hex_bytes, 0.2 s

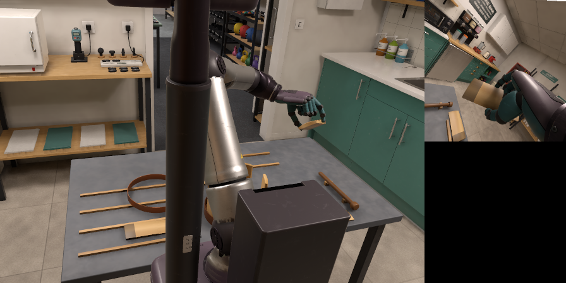R 336 418 953, 51 82 -25, 78 -57 -27, 34, tips 15 15 124, 15 84 125, 6 45 63, -10 43 56, -22 42 51. Base. Camera 729, 3 47 88, 100 -7 0

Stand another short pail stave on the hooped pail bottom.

6EB69E6D77567C4653CC6800800800800800800800800800800800800800800800800800800
